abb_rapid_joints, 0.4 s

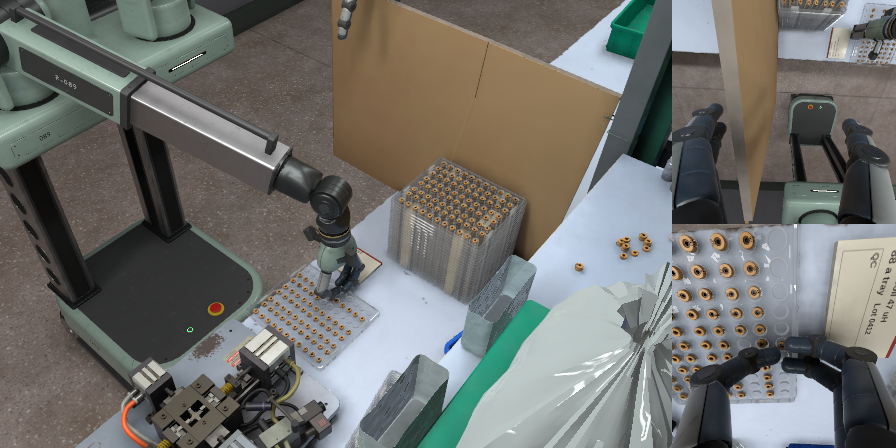R joints -18 74 268 -2 -70 -72, 701 32 7, 8 0 -100, 0 100 0, 1, tips 0 -12 130, 12 9 130, -12 4 129. L joints 18 115 128 0 -115 72, 522 323 425, 0 0 -100, 0 -100 0, 126, tips 0 75 145, 12 -74 147, -12 -74 147. Torso joints 678. Camera 1249 -600 1034, -47 53 -71, 75 66 -1
T_ROB_R: MoveAbsJ [-17.8,74.3,267.7,-1.8,-69.7,-71.7], vmax, fine, tool0;
T_ROB_R: g_MoveTo 1.5;
T_ROB_R: Set_thumb [0.0,-11.9,130.0];
T_ROB_R: Set_index [11.5,8.9,130.2];
T_ROB_R: Set_middle [-11.5,4.4,128.9];
T_ROB_L: MoveAbsJ [17.9,115.1,128.0,0.0,-115.1,72.1], vmax, fine, tool0;
T_ROB_L: g_MoveTo 126.1;
T_ROB_L: Set_thumb [0.0,75.2,145.4];
T_ROB_L: Set_index [11.5,-74.1,146.5];
T_ROB_L: Set_middle [-11.5,-74.1,146.5];
Set_torso [677.9];

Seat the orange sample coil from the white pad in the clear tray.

T_ROB_R: g_MoveTo 11.9;
T_ROB_R: Set_thumb [0.0,-15.9,128.9];
T_ROB_R: Set_index [11.5,14.9,131.2];
T_ROB_R: Set_middle [-11.5,10.4,128.9];
